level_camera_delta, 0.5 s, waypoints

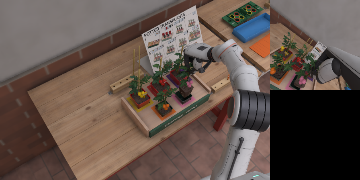R 268 1037 857, -3 100 7, -56 -7 83, 0, tips 22 52 177, 23 76 179, 9 63 89, -15 61 79, -31 59 72. Base. Camera 2119, 0 82 58, 100 0 0

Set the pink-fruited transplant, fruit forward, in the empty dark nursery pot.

R500514500500499500500t502511496i502489496m500499500r500501500l501500500 B500500500
